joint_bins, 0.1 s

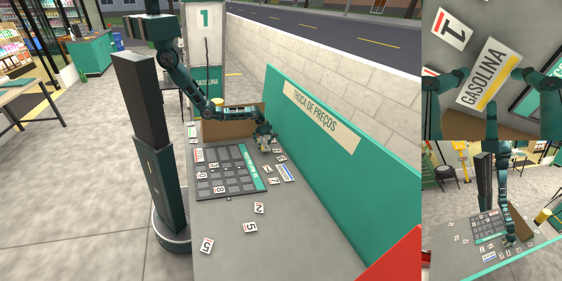R joints 52 26 68 7 -54 169, 407 -397 39, 0 0 -100, -73 68 0, 72, tips 0 -47 152, 37 21 152, -37 21 152. Torso joints 812. Base. Camera -539 -822 819, 59 54 -60, 66 -75 -2

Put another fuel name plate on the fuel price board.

130 120 144 130 120 125 98 128 128 128 129 128 128 128 128 128 128 128 128 128
